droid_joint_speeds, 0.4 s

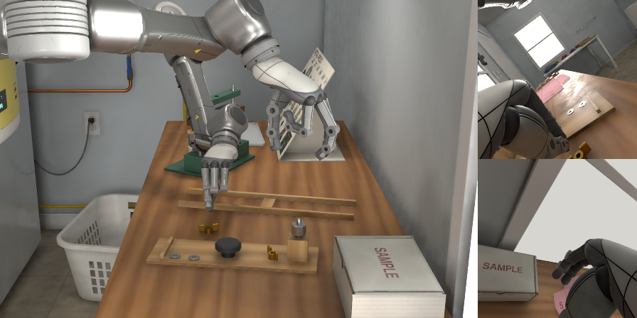R joints 91 69 -86 111 63 -81 97, 703 -296 301, 0 0 -100, 86 -51 0, 66, tips 12 10 134, 26 92 136, 7 92 135, -11 44 71. L joints 75 52 -114 97 16 32 44, 541 50 62, -6 -44 -90, 11 89 -44, 0, tips 17 -43 134, 18 -55 135, 7 -47 71, -11 -45 62. Torso joints 732. Base. Camera 602 -1417 639, 0 95 -31, 100 0 0

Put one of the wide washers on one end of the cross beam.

[0.00, 0.00, 0.00, 0.00, 0.00, 0.00, 0.00, 0.36, 0.000, 0.000, 0.000, 0.000, 0.000, 0.000, 0.000, 0.000, 0.000, 0.000, 0.000, 0.000, 0.94, -0.25, -0.71, 0.28, -0.21, -0.50, 0.73, 1.00, -0.001, 0.005, 0.001, -0.001, -0.007, 0.002, 0.000, 0.001, 0.014, 0.000, 0.002, 0.016, -0.001, 0.000, 0.000, 0.000]
